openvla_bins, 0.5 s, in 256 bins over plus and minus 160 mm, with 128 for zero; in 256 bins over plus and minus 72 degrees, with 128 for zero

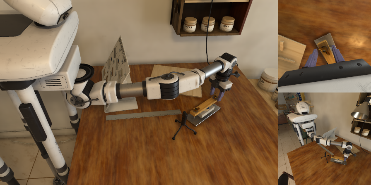R 421 19 1106, -1 76 65, 44 59 -68, 47. Base. Camera 1616, 0 -76 -65

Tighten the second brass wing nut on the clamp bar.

128 128 128 128 112 114 15 128 128 128
